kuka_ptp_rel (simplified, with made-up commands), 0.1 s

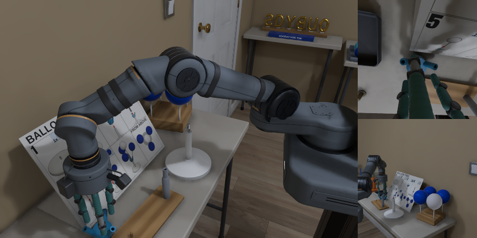R joints -9 -31 59 58 -21 75 -24, 591 333 835, 0 0 -100, 67 -74 0, 58. Torso joints 706. Base. Camera 247 729 1440, 26 -81 -53, -95 -30 -1

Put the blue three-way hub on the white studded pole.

PTP_REL {A1 0.22, A2 -0.29, A3 0.83, A4 0.27, A5 0.46, A6 -1.37, A7 0.52}
